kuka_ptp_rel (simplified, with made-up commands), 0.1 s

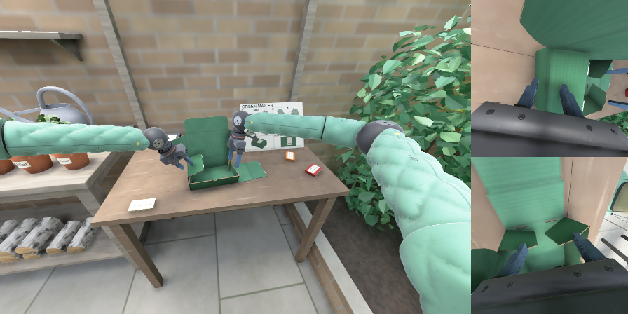R joints 88 36 -93 91 -75 82 -47, 813 -103 892, -20 21 -96, -97 -19 16, 90. L joints 104 45 -116 108 -90 42 -118, 808 127 898, 29 -39 -87, -7 -92 39, 44. Torso joints 607. Base. Head -9 34. Camera 149 -12 1384, 81 -12 -57, -15 -99 0

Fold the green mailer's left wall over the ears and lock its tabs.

R: PTP_REL {A1 -0.10, A2 -0.05, A3 0.13, A4 -0.32, A5 0.68, A6 0.39, A7 -0.12}
R: GRIP(90.7)
L: GRIP(43.2)
